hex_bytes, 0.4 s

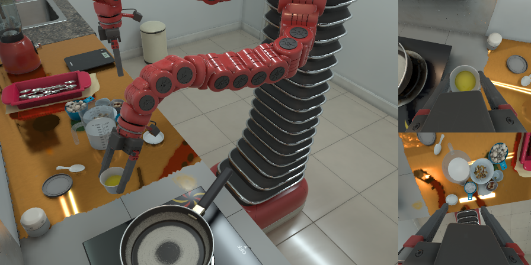R -264 523 935, 0 100 0, -26 0 96, 80. L -229 639 543, -37 83 -42, -75 0 66, 65. Camera 799, 0 66 75, 100 0 0

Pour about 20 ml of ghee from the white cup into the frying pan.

7FE7FB8008008008000009A43F85E69C47FF55336F
